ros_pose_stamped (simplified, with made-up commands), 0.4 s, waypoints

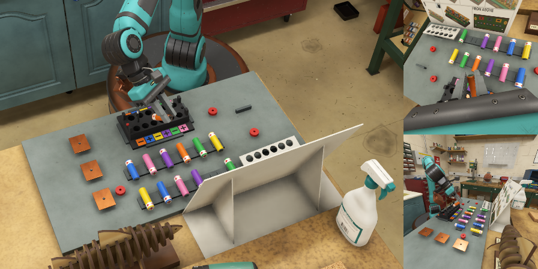R 680 -212 136, 46 44 -77, 67 -74 -2, 18. Base. Camera 1774 -478 1411, -61 20 -77, 26 96 5
pose: {position: {x: 0.6803, y: -0.2116, z: 0.1361}, orientation: {x: -0.881, y: -0.333, z: -0.310, w: 0.130}}
gripper: {position: 0.0175}
base: {forward: 0.0000, left: 0.0000, turn_left: 0.000}

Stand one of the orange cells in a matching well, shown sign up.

pose: {position: {x: 0.6409, y: -0.2404, z: 0.1322}, orientation: {x: -0.797, y: -0.414, z: -0.389, w: 0.204}}
gripper: {position: 0.0150}
base: {forward: -0.0001, left: 0.0000, turn_left: 0.000}
